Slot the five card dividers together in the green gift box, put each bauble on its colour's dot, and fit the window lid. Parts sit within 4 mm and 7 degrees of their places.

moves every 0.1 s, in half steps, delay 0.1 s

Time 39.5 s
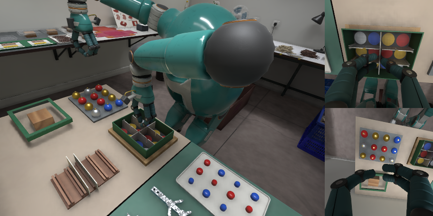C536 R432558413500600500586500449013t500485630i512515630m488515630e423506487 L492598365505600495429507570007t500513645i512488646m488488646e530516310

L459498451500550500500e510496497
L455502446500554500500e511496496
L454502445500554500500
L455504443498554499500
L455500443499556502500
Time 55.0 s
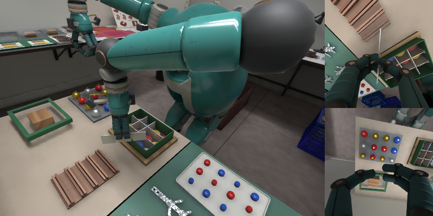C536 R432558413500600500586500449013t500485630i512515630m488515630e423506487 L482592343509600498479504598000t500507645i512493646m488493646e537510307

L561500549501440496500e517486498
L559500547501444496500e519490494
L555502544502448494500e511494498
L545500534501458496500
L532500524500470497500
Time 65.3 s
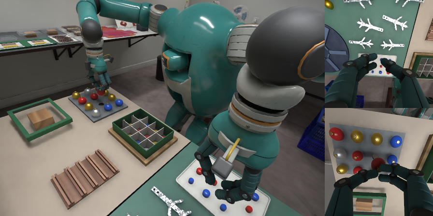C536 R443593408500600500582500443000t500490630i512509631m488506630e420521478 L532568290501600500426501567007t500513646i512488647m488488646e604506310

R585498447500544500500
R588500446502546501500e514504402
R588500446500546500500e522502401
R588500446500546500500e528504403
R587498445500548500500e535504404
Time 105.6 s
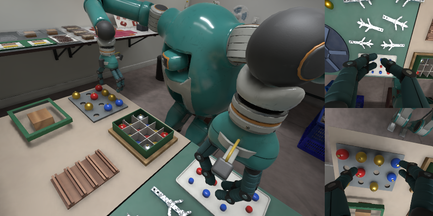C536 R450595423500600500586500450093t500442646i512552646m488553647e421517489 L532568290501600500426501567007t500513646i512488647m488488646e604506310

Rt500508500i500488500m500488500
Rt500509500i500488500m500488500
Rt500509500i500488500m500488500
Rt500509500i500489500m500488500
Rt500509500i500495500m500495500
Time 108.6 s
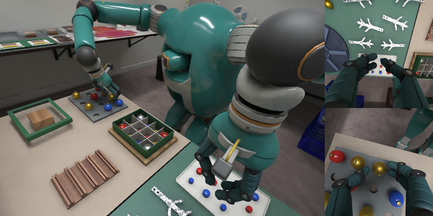C536 R449607422519589541591500458041t500471645i512528646m488528646e420527465 L532568290501600500426501567007t500513646i512488647m488488646e604506310

hold
Rm500504501
R504508501m500506501
Rm500507501
Rm500509502
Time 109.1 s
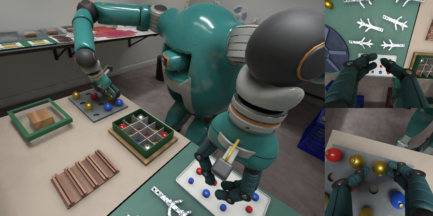C536 R449609421519589540591499458038t500471645i512528646m488523645e420529465 L532568290501600500426501567007t500513646i512488647m488488646e604506310

Rt500505500i500496500m500505501
Rm500504501
Rt500505500i500496500m500503501
Rt500505500i500496500
Rt500505500i500496500
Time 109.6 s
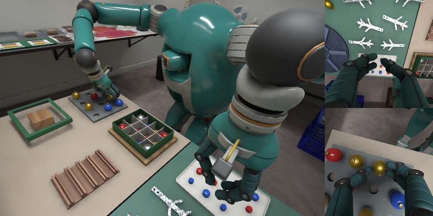C536 R449609421520589540591499458031t500475645i512525646m488522645e420529465 L532568290501600500426501567007t500513646i512488647m488488646e604506310

Rt500500501i500496500
Rt500499500i500496500
Rt500504499i500499500m500500501
Rt500505498
hold
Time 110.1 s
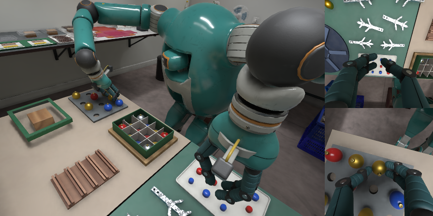C536 R449609421519589540591499458028t500477646i512522647m488521646e420529465 L532568290501600500426501567007t500513646i512488647m488488646e604506310

Ri500499499m500501500
Ri500498499
R503502502
R503490502
R500478500499498502500
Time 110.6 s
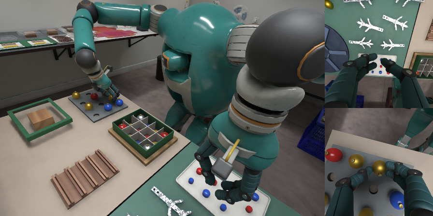C536 R449609421519589541591500458028t500478645i512523646m488522646e420529465 L532568290501600500426501567007t500513646i512488647m488488646e604506310

R496476495488498506500m500498500
R490484493477500510500e497472533
R484494488465500516500
R479498484454500521500
R479498482449500521500
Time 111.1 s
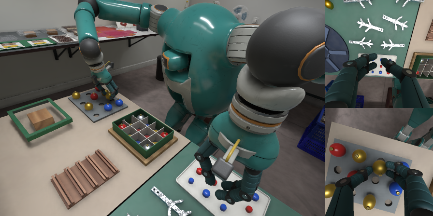C536 R446605419510597522591500459028t500478645i512523646m488523646e419524471 L532568290501600500426501567007t500513646i512488647m488488646e604506310

R478498483449502521500
R481500486452500521500
R484502485458500519500
R488508489470500513500
R492514494482500507500
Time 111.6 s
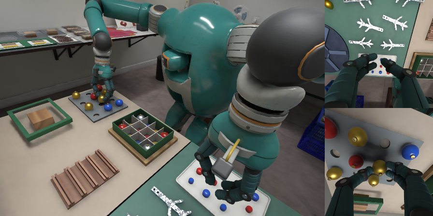C536 R441605414492598480591499458028t500478645i512523646m488523647e421523490 L532568290501600500426501567007t500513646i512488647m488488646e604506310

R497520498492500504500t500502500m500497499
R500522500
R500516500
hold
hold
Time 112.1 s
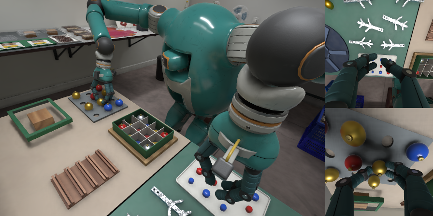C536 R440609413489596474591499459028t500477646i512522646m488522646e421526493 L533568290501600500426501567007t500513646i512488647m488488646e604506310

Ri500499500m500499499
Rt500501500m500499500
Rt500499500i500501500m500501500
Rt500497500i500503500m500502500
Rt500496500i500504500m500504500
Rt500495500i500505500m500505500
Ri500503500m500505500
Rt500497500m500502501
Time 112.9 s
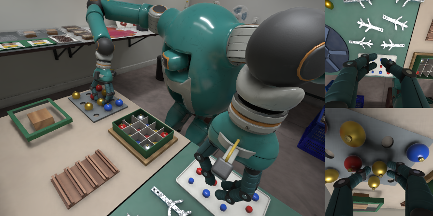C536 R440609413489596475591499459037t500472646i512527646m488526646e421526493 L532568290501600500426501567007t500513646i512488647m488488646e604506310

R500496500m500501501
R500482500i500501501
R500468500501500498500
R498460499508504496500
R498458496516506492500m500501500e498466476
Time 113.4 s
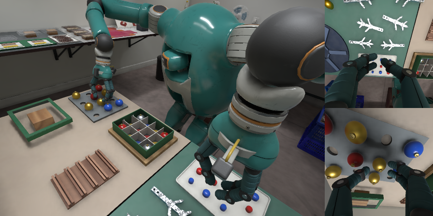C536 R440605413490596476591499458041t500470646i512528647m488528647e421524494 L532568290501600500426501567007t500513646i512488647m488488646e604506310

R498460493524510488500
R498468493531512486500
R499478494527510488500
R500484497517506490500
R500492500509504494500
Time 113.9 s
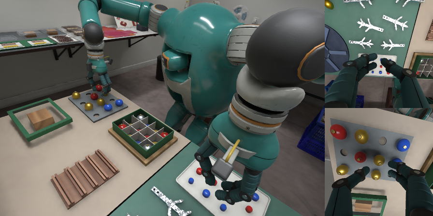C536 R440596412499600497587500450041t500470646i512528647m488529647e420518484 L532568290501600500426501567007t500513646i512488647m488488646e604506310

hold
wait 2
Rt500497501i500503501m500503501
Rt500485503i500515503m500514503
Rt500473504i500531503m500528503
Rt500462500i500535500m500539500
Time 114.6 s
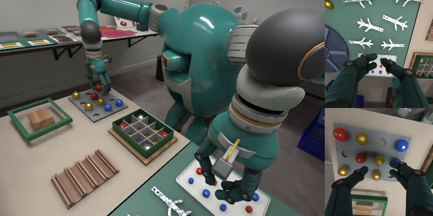C536 R440595412501600500586499449056t500463648i512536649m488536649e420517482 L532568290501600500426501567007t500513646i512488647m488488646e604506310

Rt500468497i500532497m500530498
Ri500520496m500521496
Rt500490497
hold
Rt500499499i500501499m500501499
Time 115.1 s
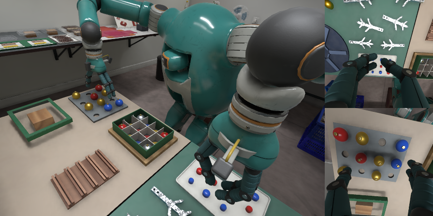C536 R440596412501600500586499449126t500426646i512573647m488573647e420517482 L532568290501600500426501567007t500513646i512488647m488488646e604506310

R501502498503500502500t500509500i500491500m500491500
R502508497509500504500t500512500i500488500m500488500
R505512494514500505500t500512500i500489500m500488500
R506512492516500505500t500509499i500490499m500489499
R505512494516500505500t500507500i500489500m500489500
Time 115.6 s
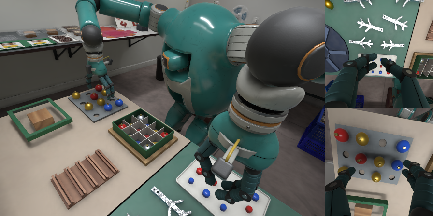C536 R441597412498600507586505450107t500438646i512561647m488561647e420518477 L532568290501600500426501567007t500513646i512488647m488488646e604506310

R505512494516500505500t500505500i500489500m500489500
R504508495510500503500t500505500i500488500m500488500
Rt500506500i500489497m500488496
R500500500502500501500t500508500i500489493m500488492
Rt500508500i500488487m500487485
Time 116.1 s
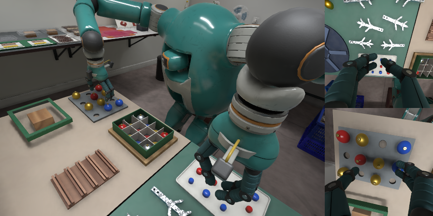C536 R441599411495598517586513450080t500446646i512544645m488543645e420520468 L532568290501600500426501567007t500513646i512488647m488488646e604506310

R500500500t500509497i500488486m500489487
Rt500509494i500489490m500490491
Rt500509491i500489496m500490497
Rt500510488i500490499m500489500
Rt500511489i500488500m500488500
